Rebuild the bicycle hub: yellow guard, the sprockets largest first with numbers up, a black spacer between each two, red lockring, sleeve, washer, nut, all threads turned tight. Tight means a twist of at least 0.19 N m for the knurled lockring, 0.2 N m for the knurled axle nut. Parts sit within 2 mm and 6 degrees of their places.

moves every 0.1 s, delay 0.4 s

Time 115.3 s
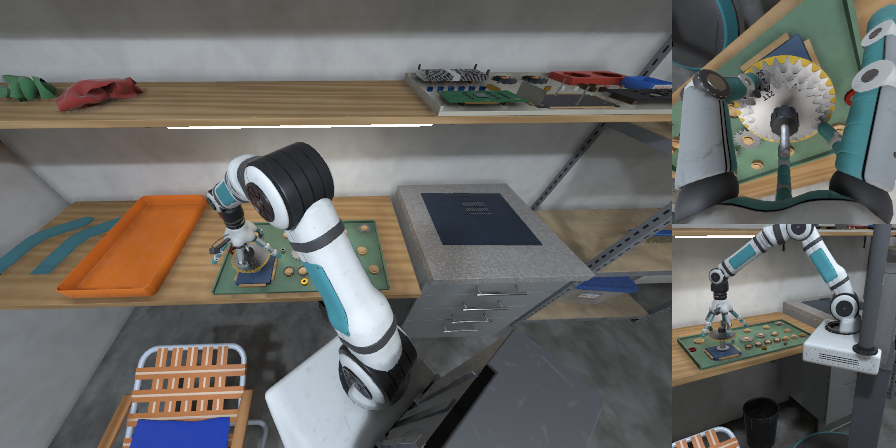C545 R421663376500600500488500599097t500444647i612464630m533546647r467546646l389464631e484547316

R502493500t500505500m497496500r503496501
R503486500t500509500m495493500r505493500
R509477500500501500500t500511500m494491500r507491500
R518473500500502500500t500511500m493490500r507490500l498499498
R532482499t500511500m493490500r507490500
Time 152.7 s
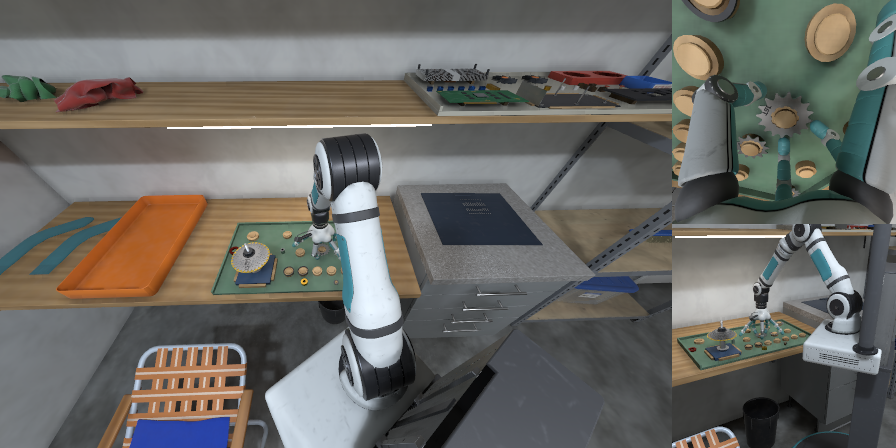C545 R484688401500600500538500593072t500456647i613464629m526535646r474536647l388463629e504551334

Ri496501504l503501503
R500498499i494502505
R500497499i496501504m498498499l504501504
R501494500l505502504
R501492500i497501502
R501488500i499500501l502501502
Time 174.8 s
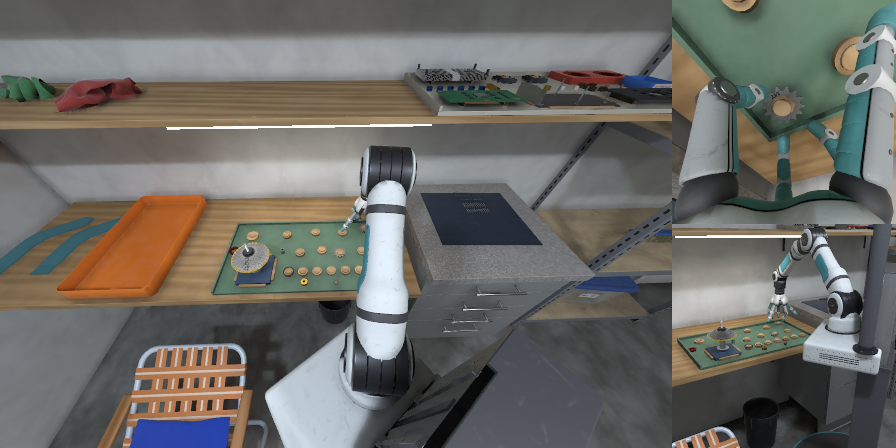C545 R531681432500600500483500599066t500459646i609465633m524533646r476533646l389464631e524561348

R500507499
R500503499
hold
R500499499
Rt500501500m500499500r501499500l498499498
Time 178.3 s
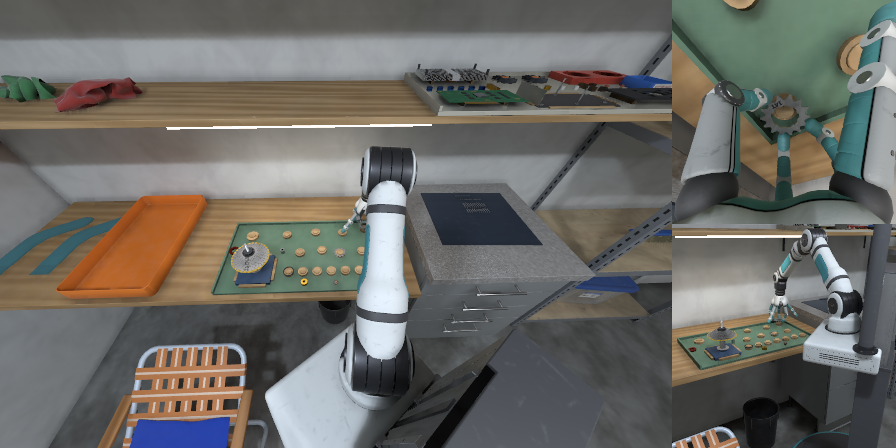C545 R532682432500600500484500599056t500465646i610464632m522530647r479528647l393465634e525562348

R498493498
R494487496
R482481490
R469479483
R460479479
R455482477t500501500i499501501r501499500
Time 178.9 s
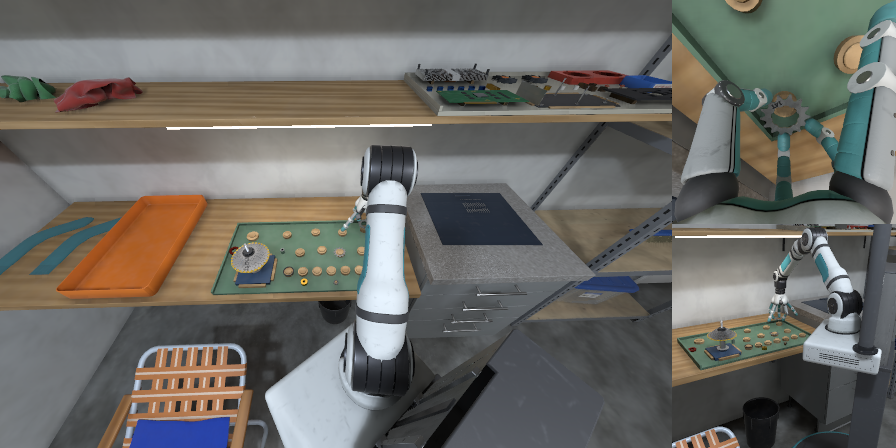C545 R532680432500600500484500599056t500465646i610464632m522530647r479528647l393465634e525561347

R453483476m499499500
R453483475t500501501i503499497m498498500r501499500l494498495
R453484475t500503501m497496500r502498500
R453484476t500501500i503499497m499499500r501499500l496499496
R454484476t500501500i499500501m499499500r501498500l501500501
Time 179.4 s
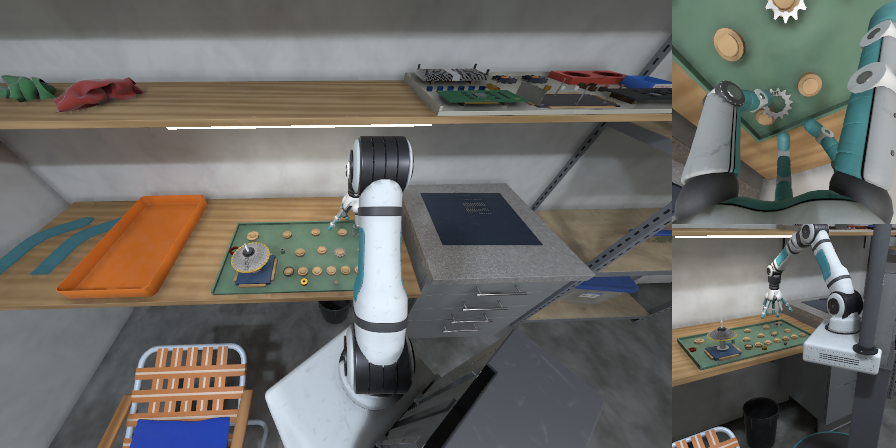C545 R515670424500600500484500599053t500466646i609464632m521529646r480527646l393465634e518552338

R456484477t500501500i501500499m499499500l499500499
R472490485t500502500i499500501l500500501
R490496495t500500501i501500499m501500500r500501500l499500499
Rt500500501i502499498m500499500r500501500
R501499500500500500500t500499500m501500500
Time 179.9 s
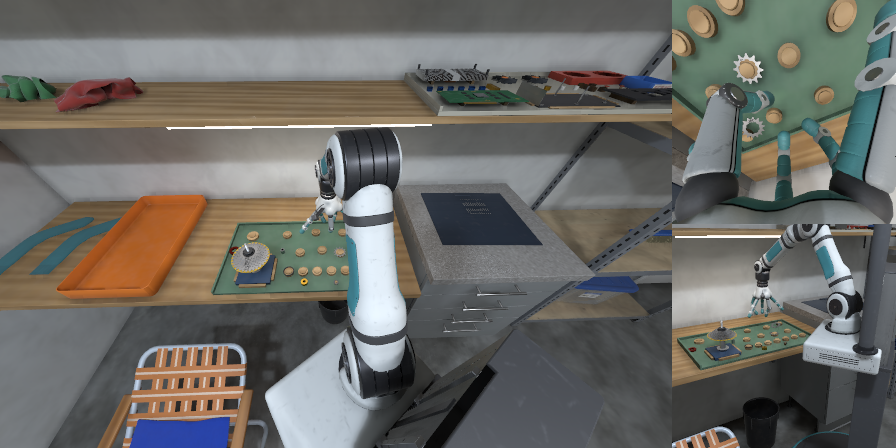C545 R490662411501600500484500599048t500468646i612464630m519526646r481526646l389464630e509545327

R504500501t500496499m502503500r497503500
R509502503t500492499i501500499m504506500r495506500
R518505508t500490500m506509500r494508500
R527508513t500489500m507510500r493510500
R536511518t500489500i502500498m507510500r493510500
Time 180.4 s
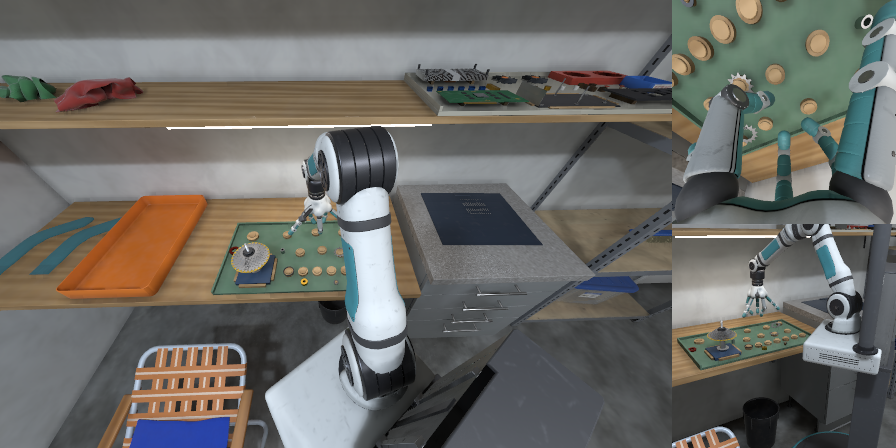C545 R482659407501600500484500599047t500469647i612463630m519525646r482525646l387463629e507543324

R541513520t500492500i502499498
R543513522500500501500t500495500
R543513521
R542513521i501500499m501501500
R539513520
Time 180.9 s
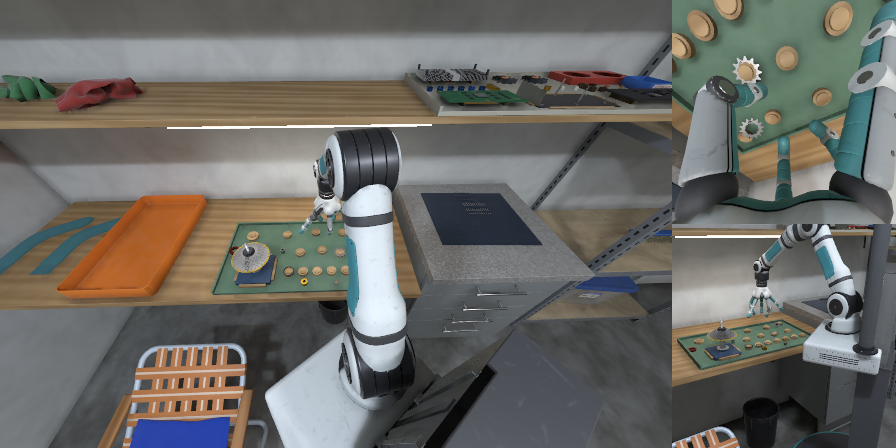C545 R493663413500600500484500599074t500455647i611464631m526536647r474536646l387463629e510546329

R533512516
R526511512
R517509508i502499498
R509508504
R503504501
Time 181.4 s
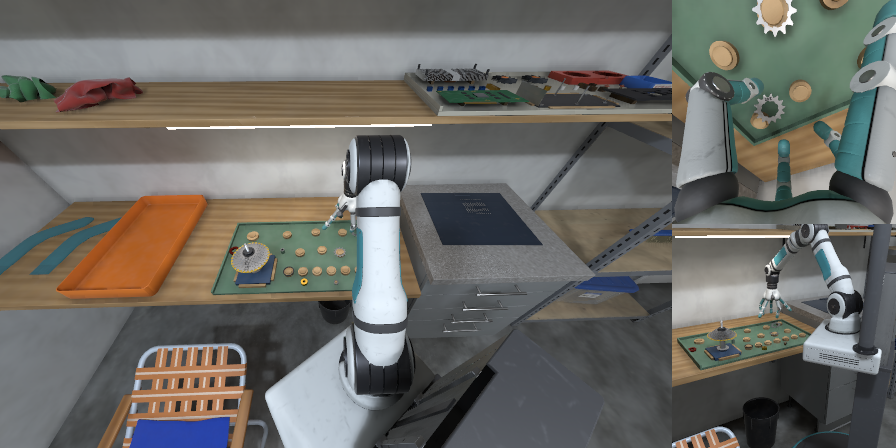C545 R517671426499600499484501599083t500450647i612464630m529540646r471540646l387463629e519554341

Ri501500499
hold
hold
hold
Rt500497501i502499498m502503501r498503501
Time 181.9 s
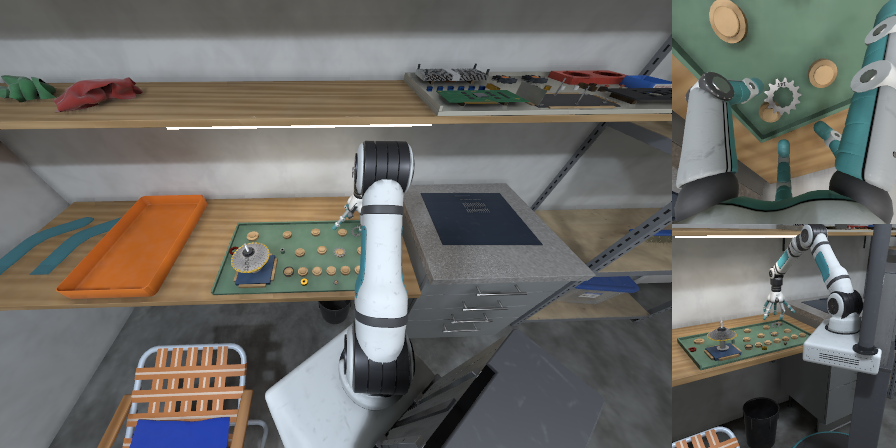C545 R523675429500600500484500599083t500450647i613463629m529540646r471540646l387463629e521557344

Rt500486503m508512503r491512503
Rt500472503m515521503r486520503
Rt500466499i501500499m517524500r480527499
Rt500476498m516522497r486520498
Rt500486497r490514497
Rt500493498
hold
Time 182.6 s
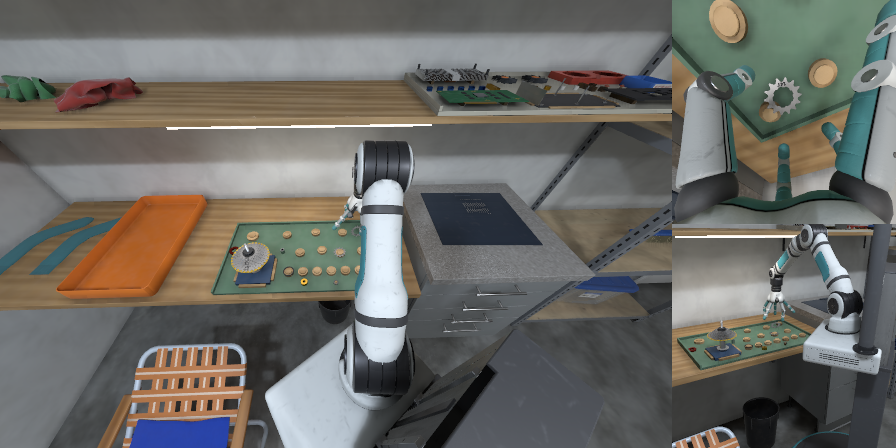C545 R523675429500600500484500599121t500430650i613463629m540555650r460554650l387463629e521557344

Rt500501500m500500499r500500499
Rt500510500m498497500r502497500
R500500499t500514500m496494500r504494500
Rt500511500m494492500r506492500
Rt500508500m494491500r506491500
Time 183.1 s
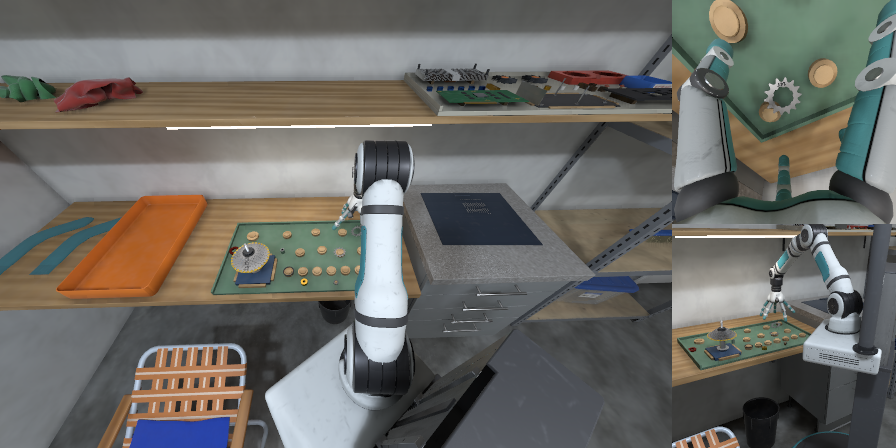C545 R523675429500600500484500599158t500409646i613463629m552572647r448572647l387463629e521557344

Rt500506500m494491500r506491500
Rm494491500r506491500
Rt500504500m493491500r507491500
Rt500505500m493491500r507491500
Rt500507500m493491500r507491500
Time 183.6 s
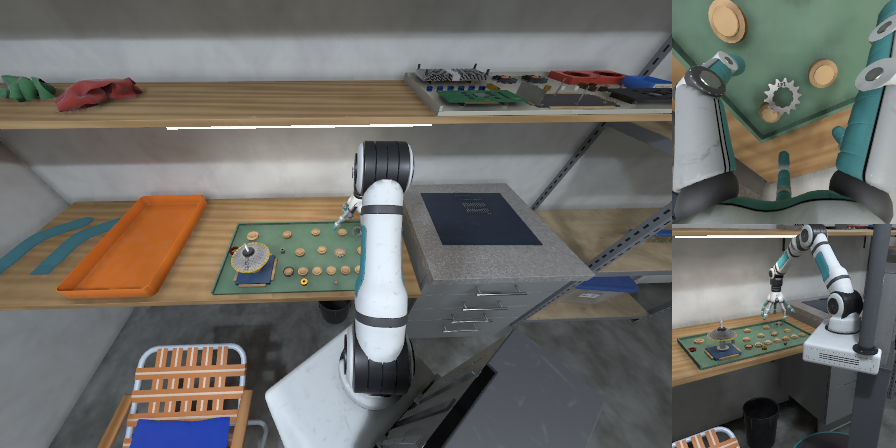C545 R523676429500600500484500599137t500425647i613463629m545562647r455562647l387463629e521557344

Rt500508500m493491500r507491500
Rt500508500m493491500r507491500
Rt500508500m493490500r507490500
Rt500508500m493490499r507490499
Rt500508500m493490495r507490495
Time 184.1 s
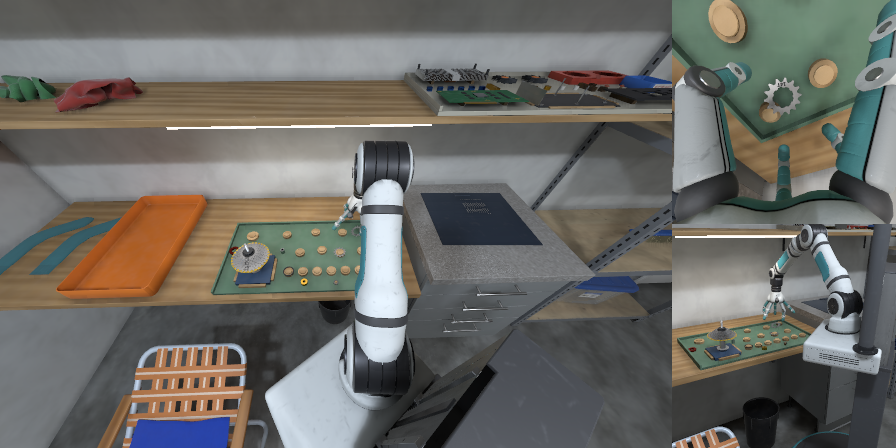C545 R523676429500600500484500599109t500433647i613463629m535549647r465549647l387463629e521557344

Rt500509500m493490491r507490491
Rt500510500m494491489r507491489
Rt500511497m494492490r506492490
Rt500511493m494492494r506492494
Rt500511490m494491497r506491497
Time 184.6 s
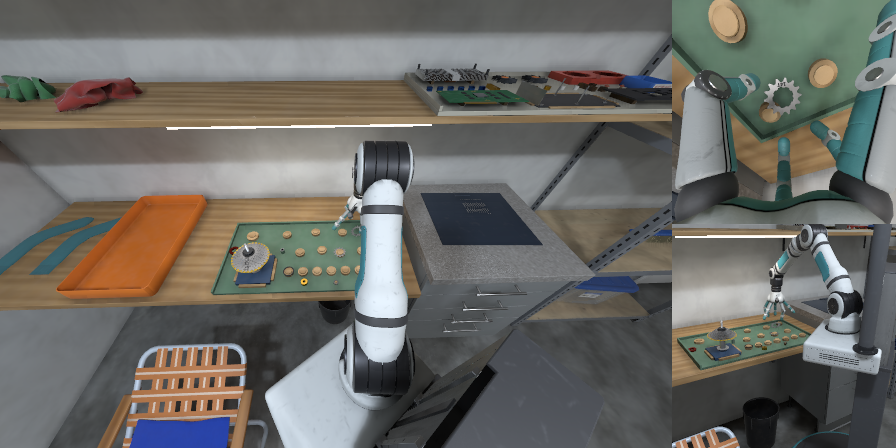C545 R523676429500600500484500599076t500446647i613463629m525534644r475534644l387463629e521557344

Rt500511488m494491499r506492499
Rt500510492m497496500r503496500
Rt500510496m497496500r503496500
Rt500508499
Rt500506500
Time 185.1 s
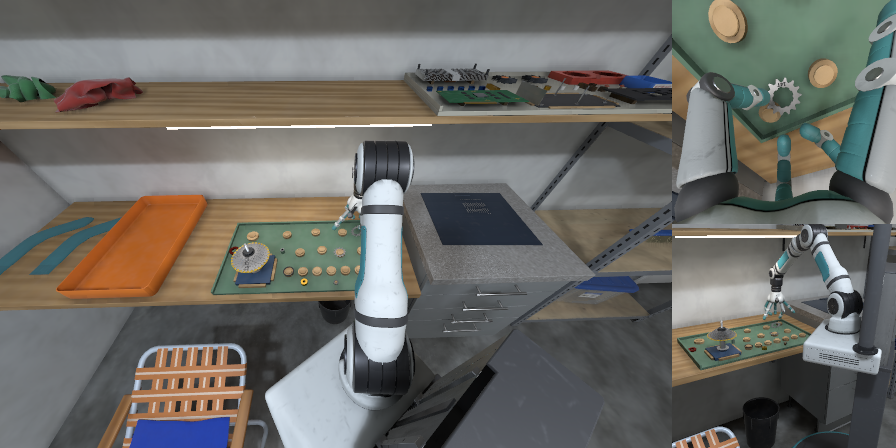C545 R523676429500600500484500599043t500463639i613463629m515521633r485521633l387463629e521557344

Rt500505500
Rt500501500
Rt500504498i497501502m497497498r503496498l502501502
Rt500502500i499500500m499500500r500499500l500500499
Rt500502499i499500500m499498499r501498499l501500500
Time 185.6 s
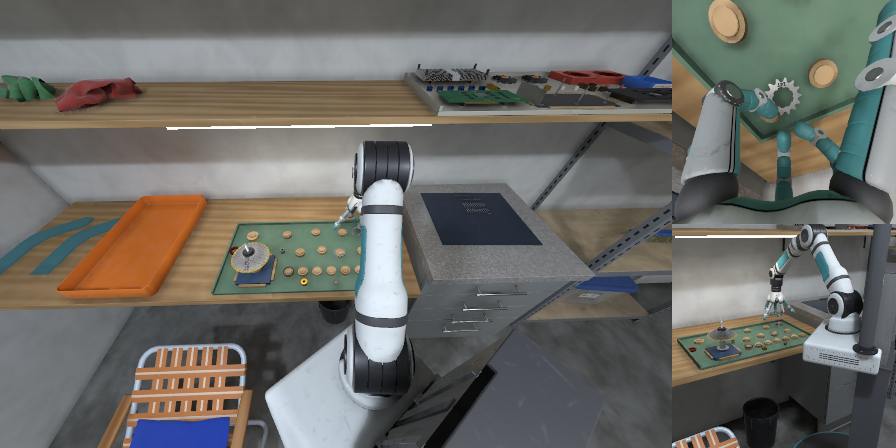C545 R523676429500600500484500599025t500477633i613463629m512516633r489516633l387463629e521557344

Rt500501501i502499499m501501501r499502501l499499499
Ri501500500
Ri501500500
R500500500
hold
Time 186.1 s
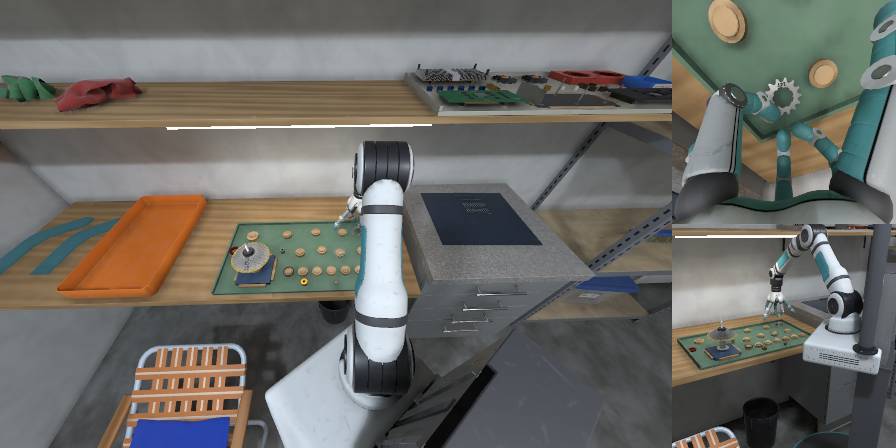C545 R523676429500600500484500599021t500480632i611464630m510514632r490514632l389464630e521557344

R500500500
R500500500
hold
R500501500
R500501500
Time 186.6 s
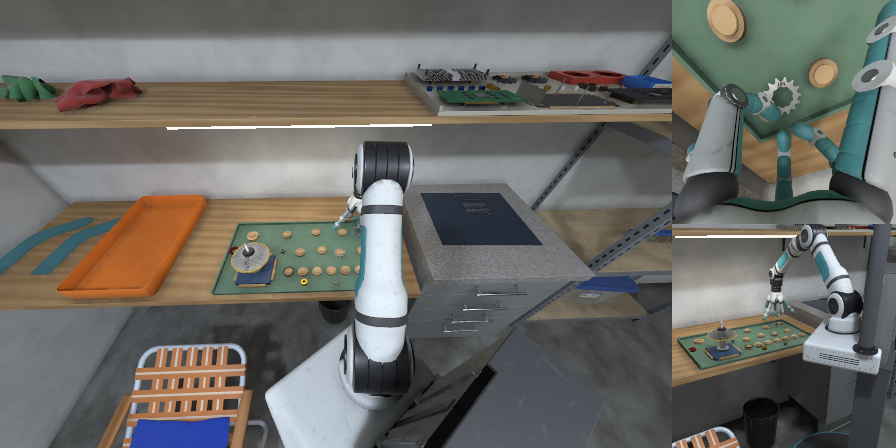C545 R523676430500600500484500599022t500481633i613464629m511515633r489515633l387463629e521557344

R500501500
R500501500
R500501500
R500501501
R500501501
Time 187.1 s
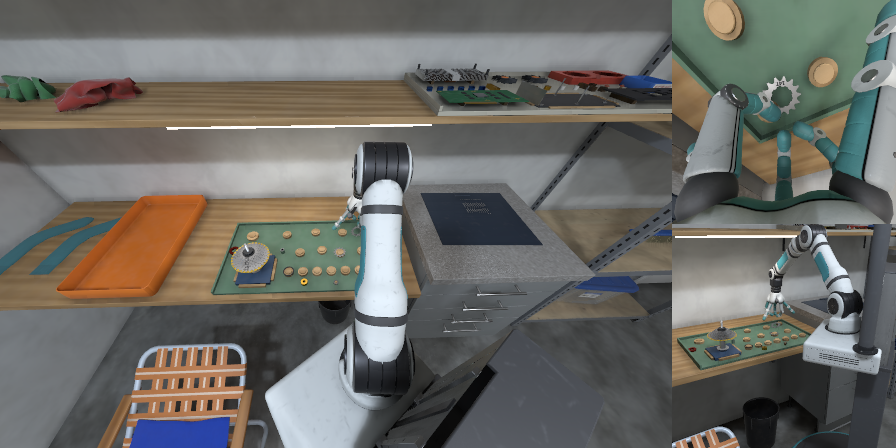C545 R523677430500600500484500599022t500481633i613464629m511515633r489515633l387463629e521558345

R500501501
R500501501
R500502501
R500502501
R500501501
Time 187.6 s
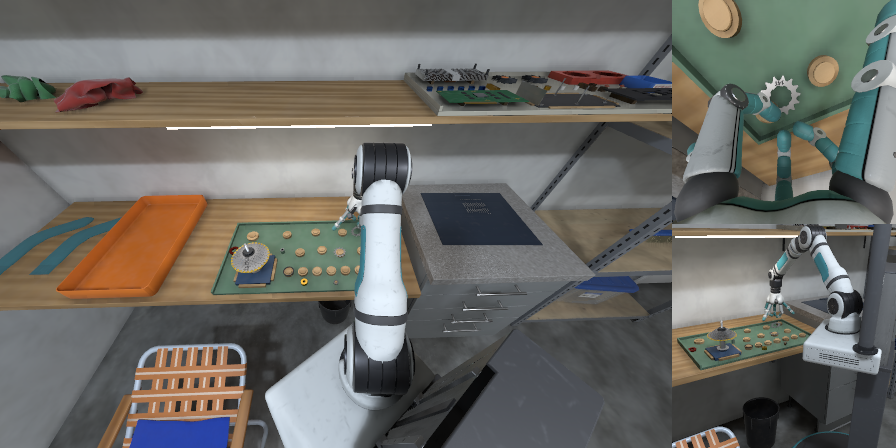C545 R523678431500600500484500599022t500481633i613464629m511515633r489515633l387463629e521559346

R499501501
R499502501
R500502500
R500501500
R500500501
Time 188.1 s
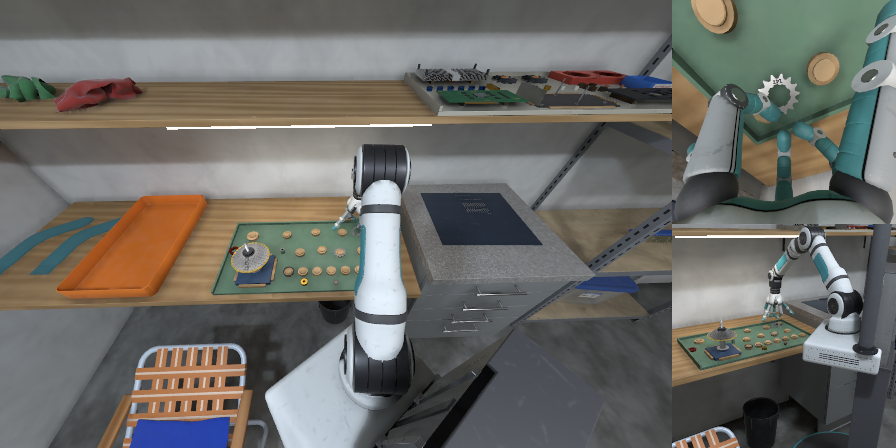C545 R523679432500600500484500599022t500481633i613464629m511515633r489515633l387463629e521560347

R500501501
R500501501
hold
R500500500
R500501500
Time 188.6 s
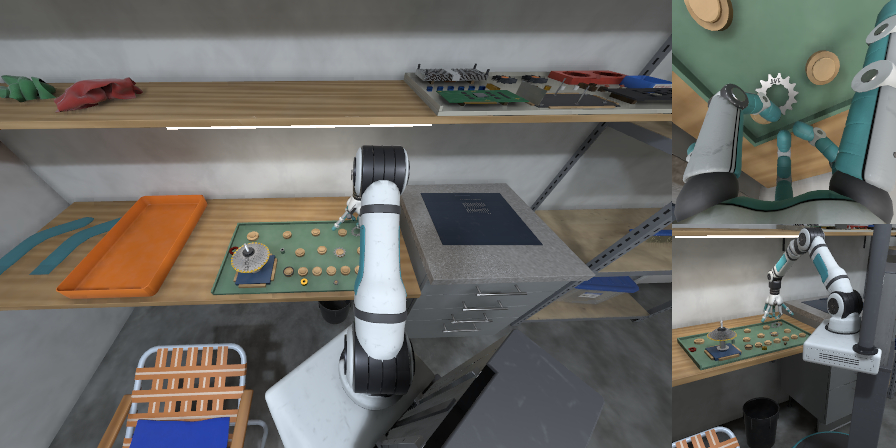C545 R523680433500600500484500599022t500481633i613464629m511515633r489515633l387463629e521561348

R500501500
R500501500
hold
R500500500
R500500500
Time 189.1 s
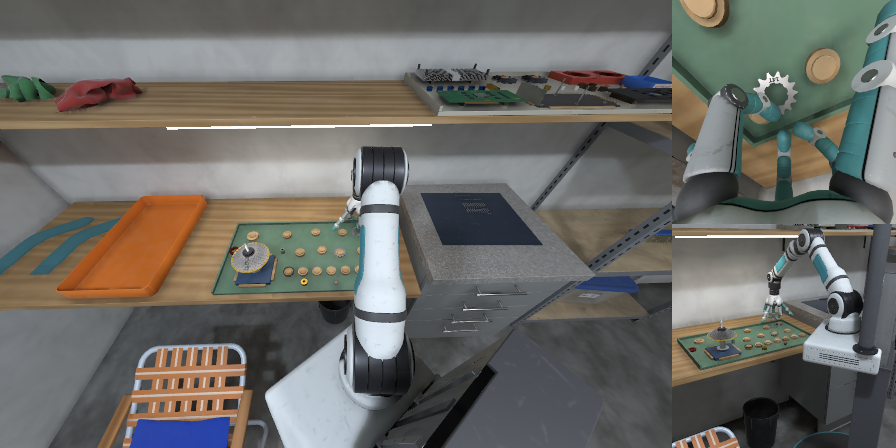C545 R523681434500600500484500599022t500481633i613464629m511515633r489515633l387463629e521562349

hold
R500500500
hold
hold
hold
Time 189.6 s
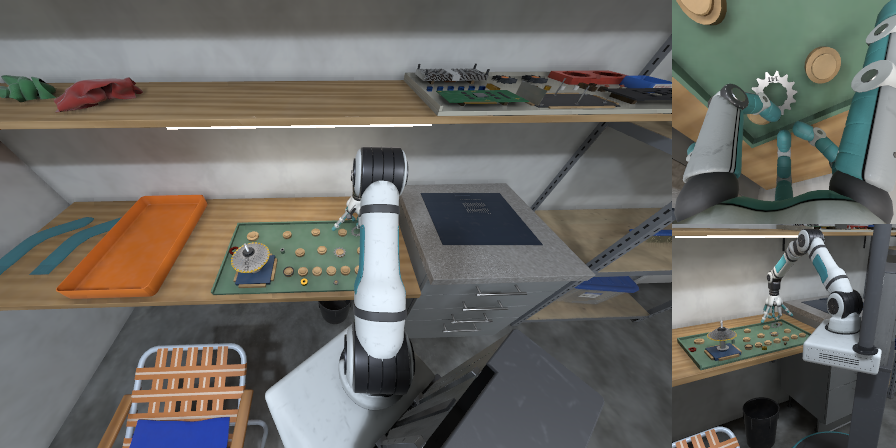C545 R523682434500600500484500599022t500481633i613464629m511515633r489515633l387463629e521563349

R500499499
hold
R500499499500501500500
R500499500
hold
R500500499
hold
R500499499
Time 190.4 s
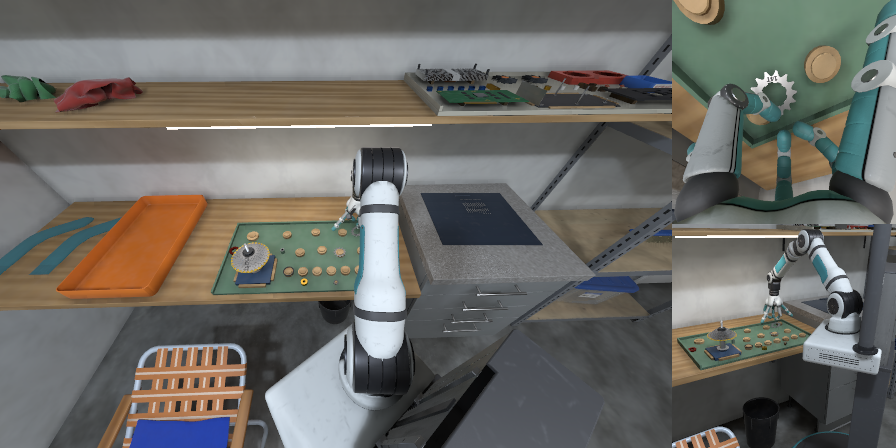C545 R523682434500600500485500599022t500481633i613464629m511515633r489515633l387463629e521563350

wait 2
R500502499
R499506498
R499512498
R500515499
R500514499
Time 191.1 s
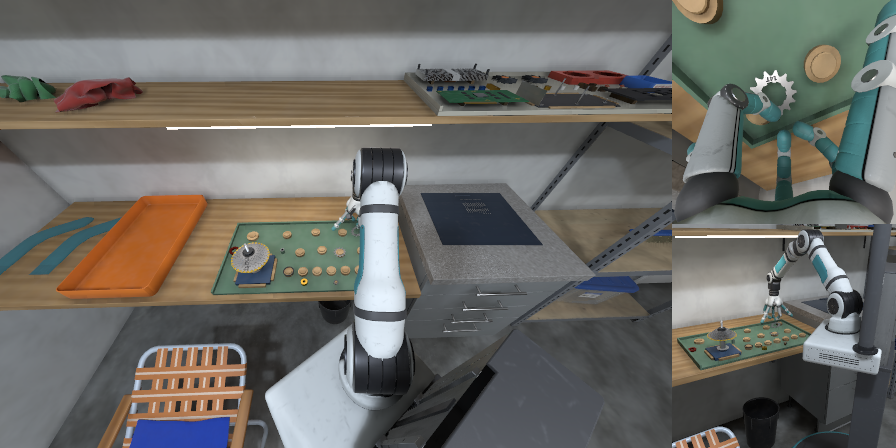C545 R523683434500600500485500599022t500481633i613464629m511515633r489515633l387463629e521563350

R500509499
R500505499
hold
hold
Rt500501500m500499500r500499500
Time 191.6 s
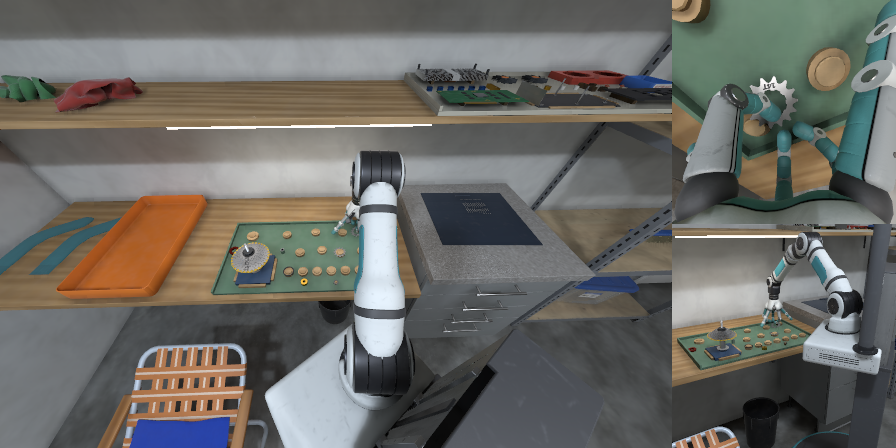C545 R522689434500600499485500599022t500481633i613464629m511515633r489515633l387463629e521566352

Rt500504500m498497500r502496500
Rt500505500m497496500r503496500
Rt500505500m497496500r503496500
Rt500505500m497496500r503496500
Rt500505500m497496500r503496500
Rt500505500m497496500r503496500
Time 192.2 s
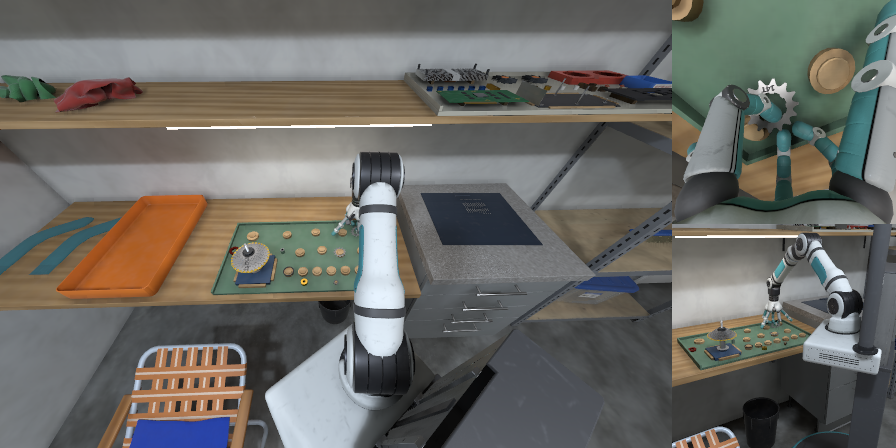C545 R522691434500600500485500599017t500484633i613464629m510513633r490513633l387463629e521567353

Rt500502498m499498498r501499498
Rt500503496i498501502m498496495r502497496l503501503
Rt500504495i494502505l506502505
Rt500505496i493502506m497495496r502497498l506502505
R500497498i494502505l506502505
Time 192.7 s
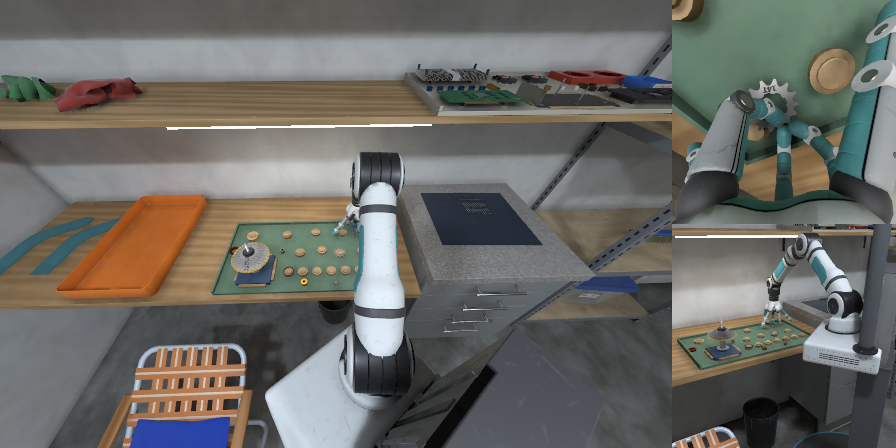C545 R522690434500600500485500599009t500488634i613464629m508511635r493510634l387463629e521567353

R500495498i494502505r501498500l506502505
R500493499i494502505l506502505
R500491499i494502504m498495497l506502504
R500489499i497501502
R500486499m497496497r502498498
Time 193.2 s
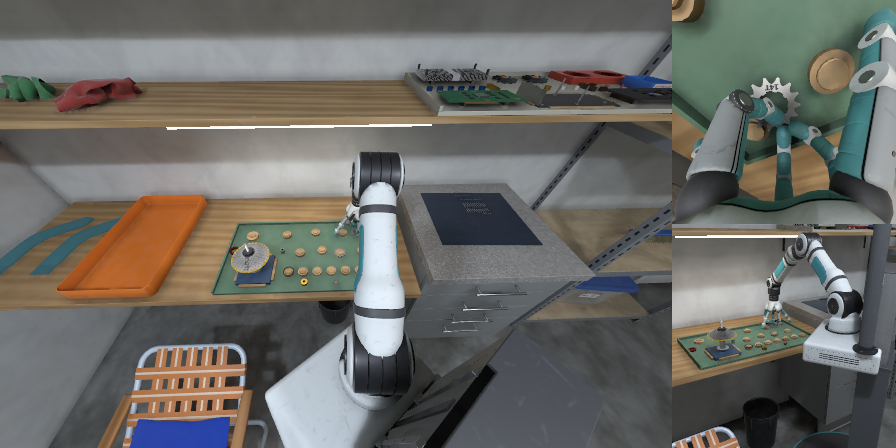C545 R522690434500600500485500599008t500487633i605466636m507511633r493509632l395465636e521566352

R500484499i498500501l504502502
R500483499
R500488499l505502503
Ri497501501
hold
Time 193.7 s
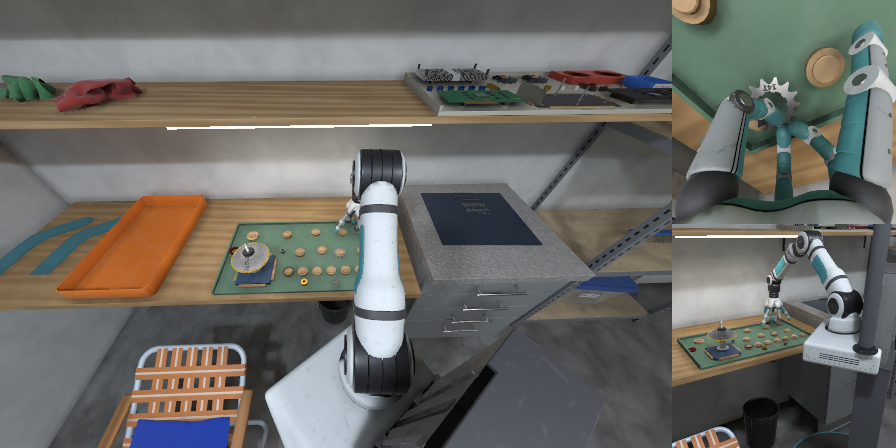C545 R522684434500600500485500599007t500488633i600468640m507510633r494508632l402468640e521564350

Ri497501502
hold
R504499500500502500500
R510499502500506500500
R518500506500512500500
R526502509501516500500
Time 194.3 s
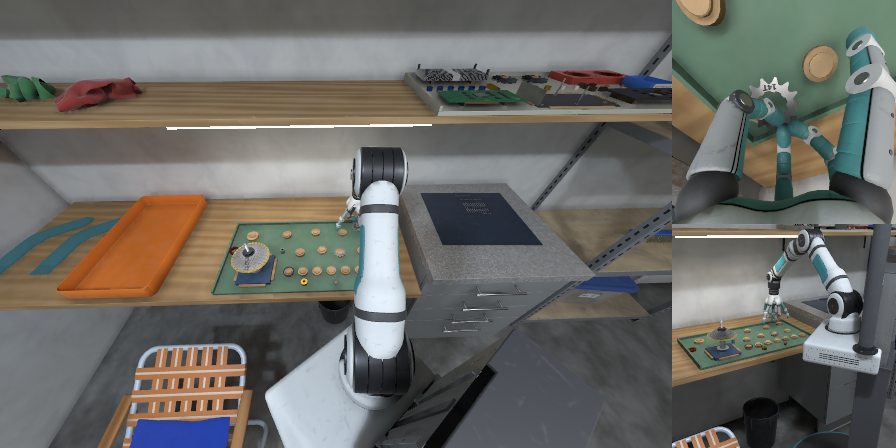C545 R522681434500600500485500599007t500488633i596469642m507510633r494508632l407470643e521563349

R524507507501517500500
R515513504500516500500
R506514502500511500500
R502512500m497497497r501498499
R500506498t500502499m498499499r500499500
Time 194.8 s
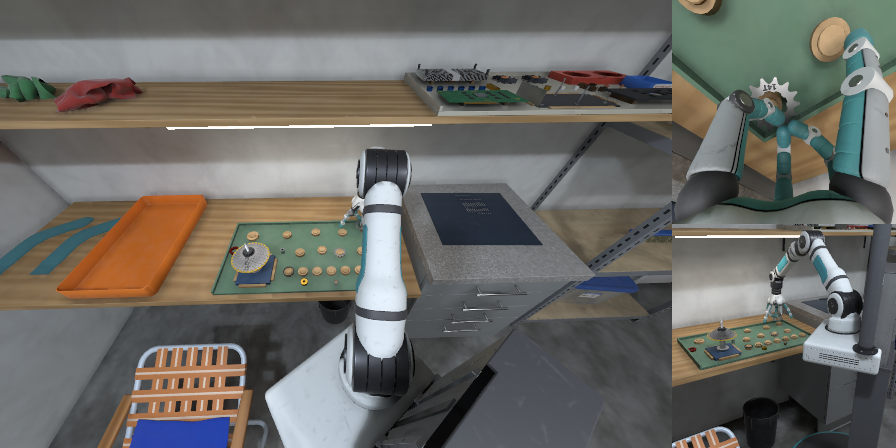C545 R530682437500600500501500600007t500488633i594469643m507510633r494508632l407470643e524565351

Rt500499500m501500500r500501500
hold
Rt500499500m501501500r499501500
Rt500499500m501502500r499501500
Rt500497500m501503500r498502500
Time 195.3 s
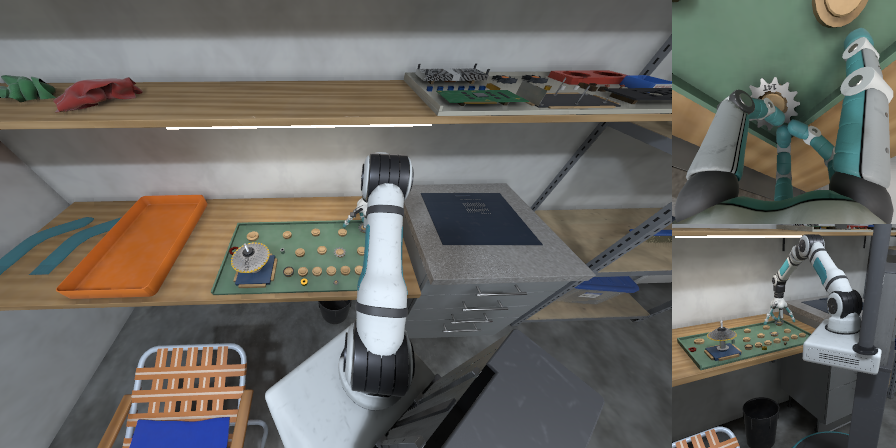C545 R533688438499600500517500599008t500488633i594469643m507510633r494508632l407470643e526569354

Rt500493500i503499498m503505500r496505500l496499498
Rt500493499i511497493r496506500l489496493
Rt500496499i512496492l487496491
Rt500500499i511497492l488496491
R500495499t500501500i509497493m500500499l490497492
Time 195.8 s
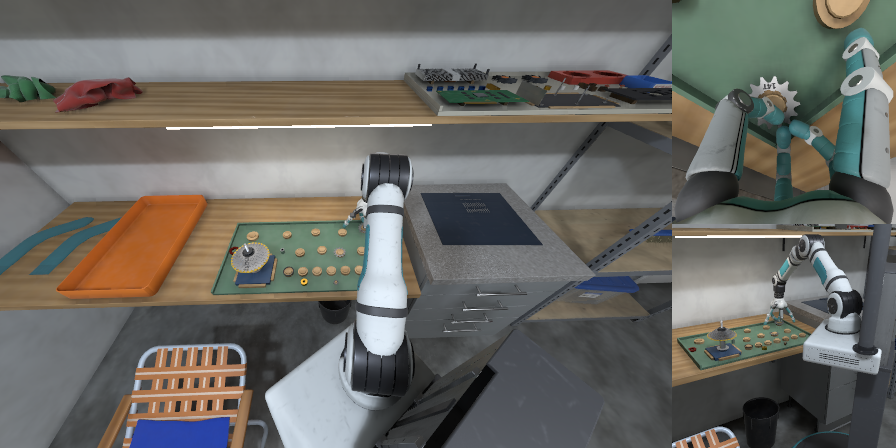C545 R533688438499600500517500599011t500486633i594469643m509512633r493510632l407470643e526569354

R500491499i506498494
R500486499i504499496l496499496
R500483499i503499497l498499498
R500481499
R500482499
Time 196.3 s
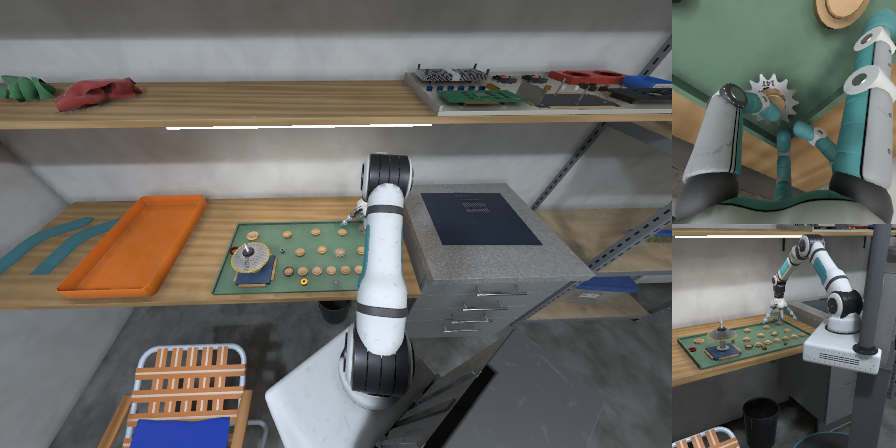C545 R533688438499600500517500599023t500481632i608465634m511516633r489515632l392465633e526568353

R500487499
R500493499
hold
hold
hold
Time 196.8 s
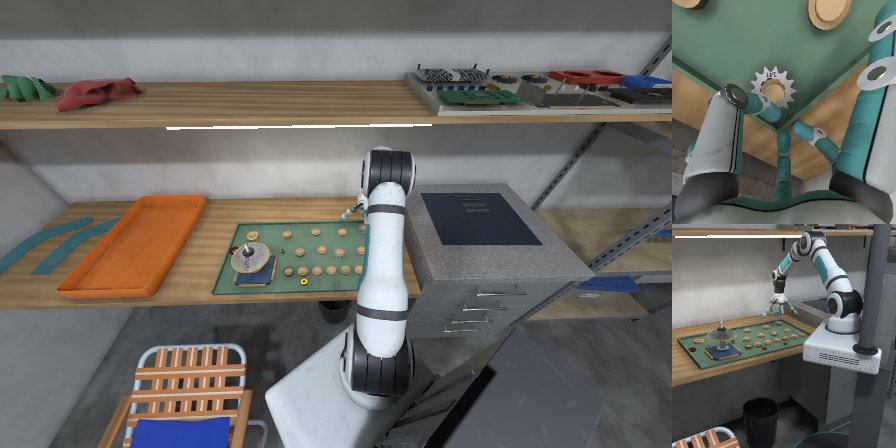C545 R533680438499600500517500599022t500481633i612464630m511515632r489515632l387463629e526565351

Rt500496504m503504504r498504504
Rt500478514m513518514r487518514
Rt500454517m525535517r475534517
Rt500442510m534546511r466546511
Rt500452501m530541502r470541502
Rt500472496m519526497r481526497
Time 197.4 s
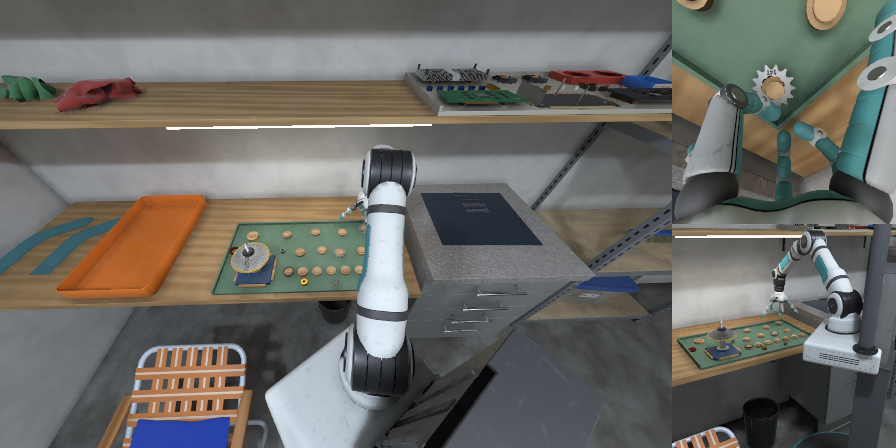C545 R533678438499600500517500599034t500475638i612464630m515520637r486520638l387463629e526564350

Rt500488497m509513496r491512496
hold
Rt500501500m501501499
Rt500509500m498497500r502498500
R500499499500499500500t500512500m496494500r504494500
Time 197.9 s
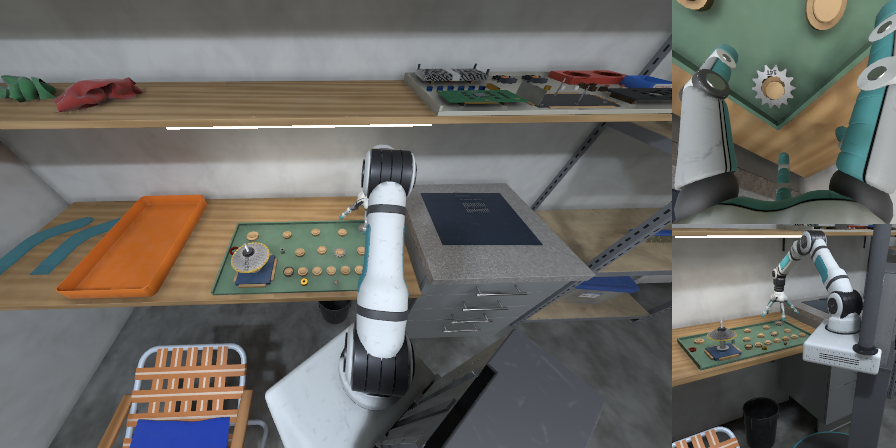C545 R533678438499600500517500599158t500411647i612464630m552571648r448571648l387463629e526564350

R500499498500498500500t500512500m494492500r506492500
R500499498500497500500t500508500m494492500r506492500
R500499498500497500500t500506500m494492500r506492500
R500500498500498500500m494491500r506491500
R499500497500498500500t500504500m493491500r507491500
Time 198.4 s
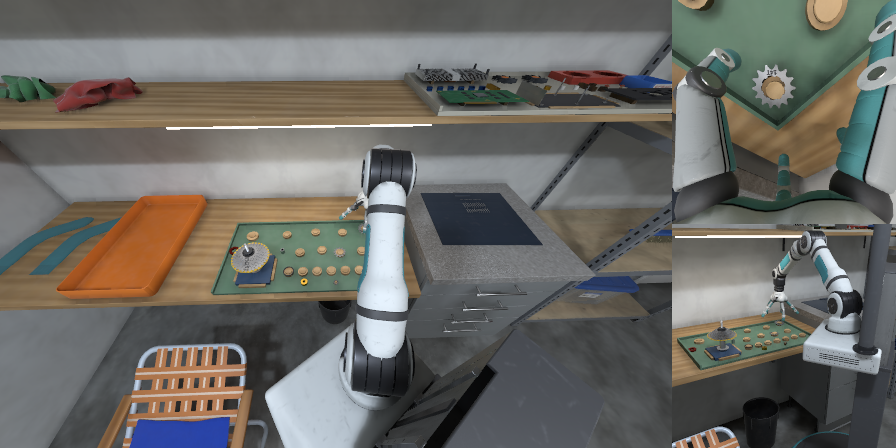C545 R533678438499600500515500599146t500422647i612464630m549566647r452566647l387463629e526564350

R499500497500497500500t500505500m493491500r507491500
R499499497500497500500t500506500m493491500r507491500
R500499497500497500500t500507500m493491500r507491500
R500499497501497500500t500507500m493491500r507491500
R499500496501497500500t500508500m493491500r507491500
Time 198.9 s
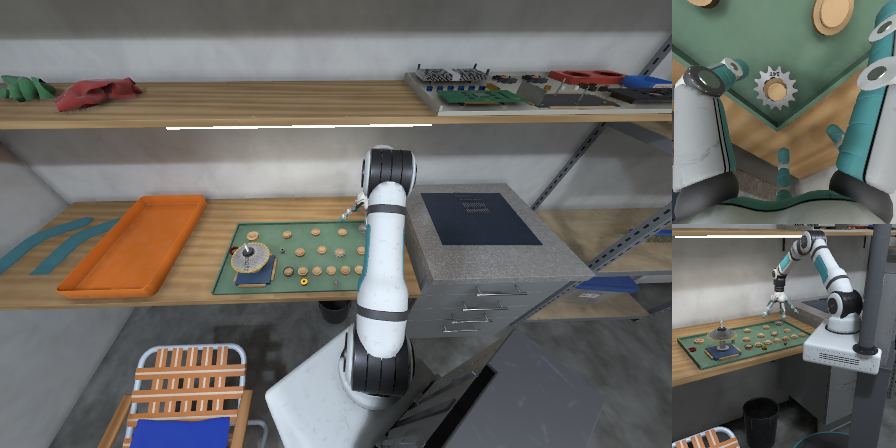C545 R533679438499600500511500599121t500429647i612464630m540555647r460555647l387463629e526564350

R499500496500497500500t500508500m493490500r507490500
R499500496t500508500m493490500r507490500
R499500496500498500500t500509500m497495500r503496500
R499500495500497500500t500510500m497496500r503496500
R499500496500497500500t500510500
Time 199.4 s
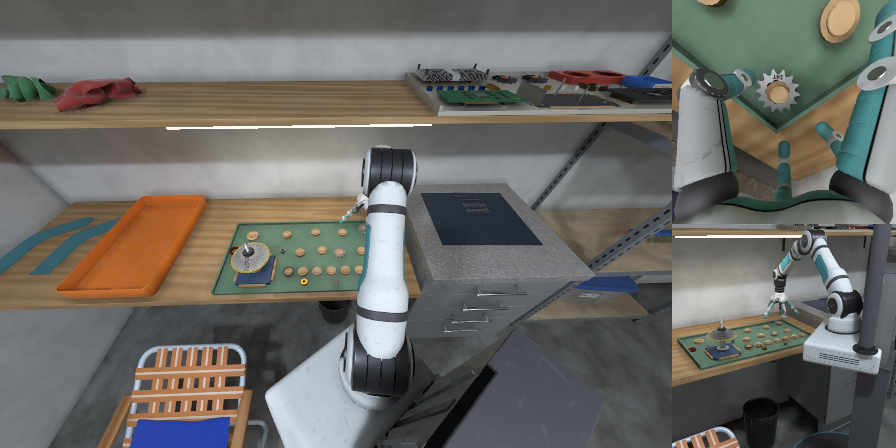C545 R533679436499600500505500600089t500441647i612464630m529540647r471540647l387463629e525563349

R500500496500497500500t500502499m498497499r502497499
R500500496500497500500t500510497i498501502m494492497r506492497l503501503
R500500496500497500500t500503500i501500500m500500499r500499500l499500500
R499500497500497500500t500504500m499498500r501498500l499500500
R499500497500497500500t500500501m503504501r497504501
